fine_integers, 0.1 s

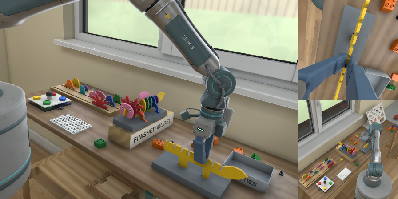R 496 -490 77, 1 0 -100, 99 13 1, 5. Base. Camera -80 -763 481, 70 62 -35, 69 -72 10
49594,-49009,7687,20682,23576,126,496,0,0,0

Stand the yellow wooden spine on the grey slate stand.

49572,-49010,7326,20682,23575,122,0,23,4,0
